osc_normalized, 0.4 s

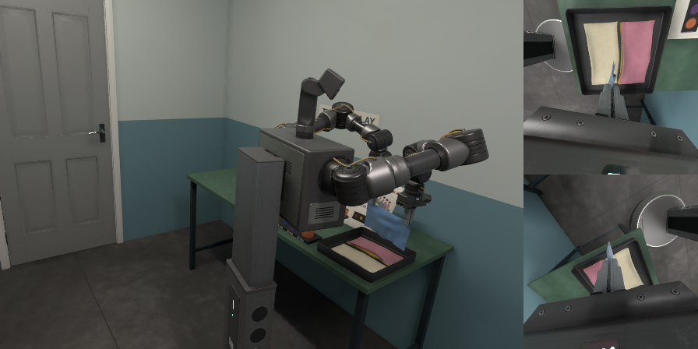R 490 -117 1081, 0 0 -100, -100 2 0, 2. L 493 91 1081, 0 0 -100, 100 -3 0, 3. Base. Camera -597 -1050 1636, 41 86 -30, 91 -41 7

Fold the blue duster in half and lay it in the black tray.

[0.000, -0.003, -0.001, 0.000, 0.000, 0.000, 1.00, 0.002, -0.002, -0.002, 0.000, 0.000, 0.000, 0.91, 0.000, 0.000, 0.231]
